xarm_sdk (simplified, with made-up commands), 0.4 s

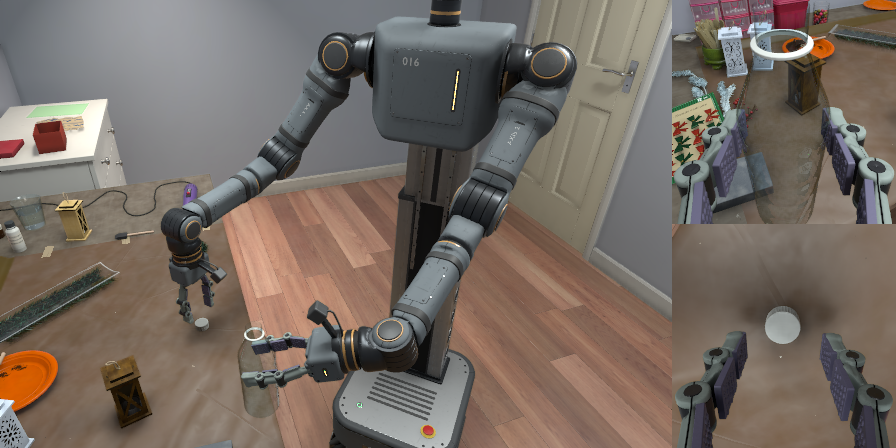R 465 -417 63, 0 0 -100, 100 -9 0, 55. L 655 -111 211, 33 -91 -26, -94 -35 0, 56. Camera 1093 231 807, -78 -36 -52, -42 91 0
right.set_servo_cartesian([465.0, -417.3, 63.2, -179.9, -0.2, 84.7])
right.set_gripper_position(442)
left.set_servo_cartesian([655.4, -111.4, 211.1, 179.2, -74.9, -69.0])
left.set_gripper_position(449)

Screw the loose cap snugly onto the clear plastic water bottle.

right.set_servo_cartesian([464.3, -418.1, 55.2, -179.9, 0.1, 85.1])
left.set_servo_cartesian([655.4, -111.4, 211.2, 179.3, -74.9, -69.0])
left.set_gripper_position(425)
